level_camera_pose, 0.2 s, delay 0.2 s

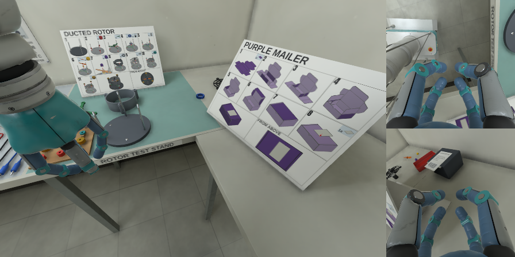R 449 224 171, 29 40 87, 27 84 -48, 26, tips 0 -20 123, 20 0 123, 0 20 123, -20 0 123. L -181 207 150, -1 100 8, -76 -6 64, 22, tips 0 18 123, 17 0 123, 0 -18 123, -17 0 123. Base. Head -3 42. Camera 381, 0 67 74, 100 0 0
R612556293529540587527584452026t500500500i500500500m500500500r500500500 L455552288499600508424494564022t500500500i500500500m500500500r500500500 B500500500 E500500

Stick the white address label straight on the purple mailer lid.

R612556293529540587527584452027i500500499 B504500495 E483499
